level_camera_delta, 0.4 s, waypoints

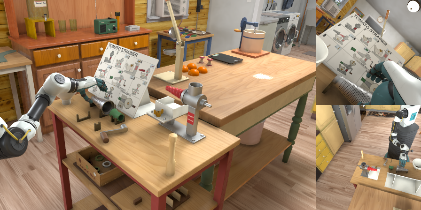R -263 525 1177, 40 84 37, 53 -55 65, 62, tips 15 8 124, 21 85 126, 4 85 125, -12 86 122, -27 88 109. Base. Camera 620, 2 43 90, 100 -4 0

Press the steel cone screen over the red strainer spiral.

R492505503500500500501t500500500i500500500m500500500r500500500l500500499 B500500500
